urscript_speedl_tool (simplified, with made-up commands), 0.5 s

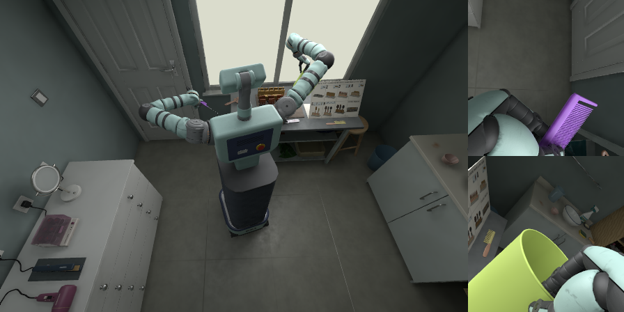R 422 760 1186, -2 100 -2, 91 1 -42, 0, tips 12 33 104, 16 43 105, 5 43 106. L -267 918 1108, 43 38 82, 50 -85 14, 0, tips 13 -32 104, 18 -41 105, 3 -42 105. Base. Camera 1996, -3 82 57, 100 4 0

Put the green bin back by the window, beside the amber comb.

right: speedl(in_tool([0.000, 0.000, 0.000, 0.00, 0.00, 0.00]), a=5)
right: rq_move(255)
right: set_thumb([0.000, 0.000, 0.000])
right: set_index([0.000, 0.000, 0.000])
right: set_middle([0.000, 0.000, 0.000])
left: speedl(in_tool([0.000, 0.000, 0.000, 0.00, 0.00, 0.00]), a=5)
left: rq_move(255)
left: set_thumb([0.000, 0.000, 0.000])
left: set_index([0.000, 0.000, 0.000])
left: set_middle([0.000, 0.000, 0.000])
set_base([-0.060, -0.075, 0.064])
